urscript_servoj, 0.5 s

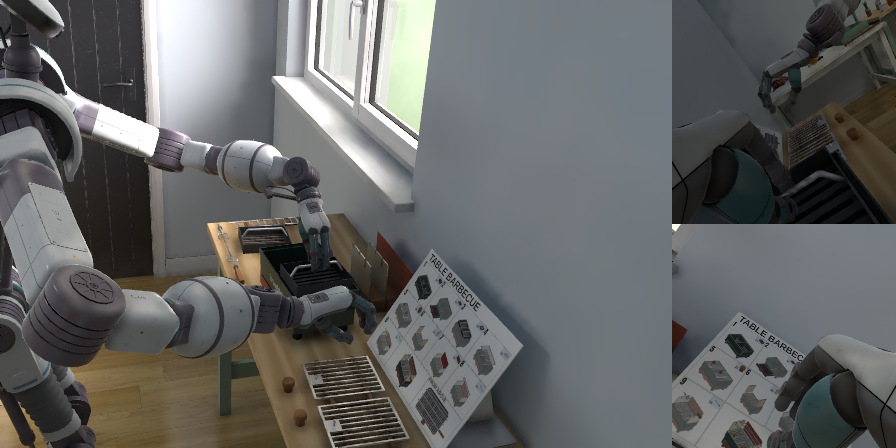R joints 27 79 -49 114 -28 -36 107, 645 -460 186, 61 -2 -79, 79 -3 61, 24, tips 22 36 153, 30 80 155, 6 81 155. L joints 65 22 -65 83 95 -54 -49, 677 -148 182, 3 -30 -95, 1 95 -30, 0, tips 21 -47 153, 29 -67 154, 6 -68 154. Torso joints 561. Base. Camera 43 -1601 1053, 38 82 -43, 92 -39 7
servoj([0.4668, 1.3859, -0.8470, 1.9973, -0.4815, -0.6252, 1.8618]) # right
rq_move(203) # right
set_thumb([0.022, 0.036, 0.153]) # right
set_index([0.030, 0.080, 0.155]) # right
set_middle([0.006, 0.081, 0.155]) # right
servoj([1.1419, 0.3818, -1.1382, 1.4438, 1.6582, -0.9368, -0.8597]) # left
rq_move(254) # left
set_thumb([0.021, -0.047, 0.153]) # left
set_index([0.029, -0.067, 0.154]) # left
set_middle([0.006, -0.068, 0.154]) # left
set_torso([0.561])
set_base([0.000, 0.000, 0.0000])

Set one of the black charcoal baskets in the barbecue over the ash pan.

servoj([0.4662, 1.3860, -0.8471, 1.9976, -0.4823, -0.6255, 1.8625]) # right
set_middle([0.005, 0.080, 0.155]) # right
servoj([1.1272, 0.3762, -1.1382, 1.4292, 1.6556, -0.9309, -0.8788]) # left
rq_move(255) # left
set_thumb([0.024, -0.069, 0.144]) # left
set_index([0.029, -0.053, 0.148]) # left
set_middle([0.007, -0.061, 0.150]) # left
set_base([0.000, 0.000, 0.0001])
